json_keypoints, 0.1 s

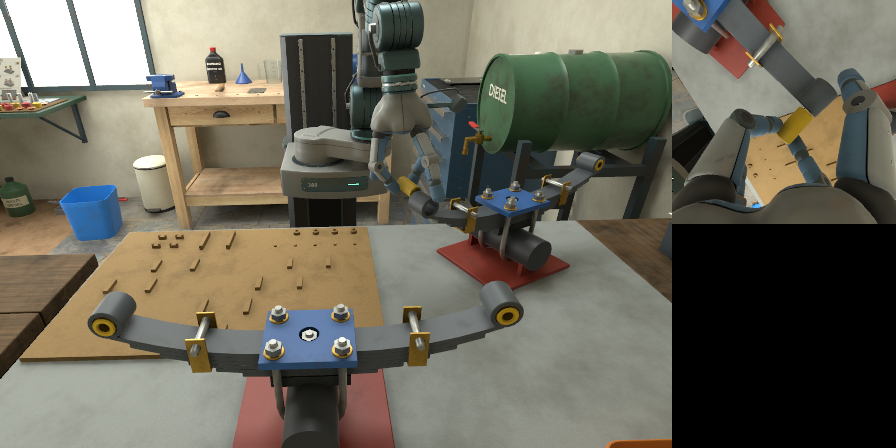R 516 166 199, 14 7 -99, 44 -90 0, 14, tips 0 -15 156, 97 0 155, 0 18 156, -97 0 156. Base. Camera 1216 36 487, -89 1 -46, 2 100 -2
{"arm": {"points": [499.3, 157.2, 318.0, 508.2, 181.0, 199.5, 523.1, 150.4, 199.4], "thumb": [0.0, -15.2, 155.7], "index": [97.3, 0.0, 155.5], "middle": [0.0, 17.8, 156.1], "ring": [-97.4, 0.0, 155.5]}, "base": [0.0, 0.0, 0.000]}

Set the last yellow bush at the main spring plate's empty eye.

{"arm": {"points": [497.4, 156.0, 315.8, 511.2, 174.4, 197.5, 520.1, 156.1, 197.5], "thumb": [0.0, 14.2, 135.2], "index": [97.4, 0.0, 155.4], "middle": [0.0, -26.1, 118.2]}}
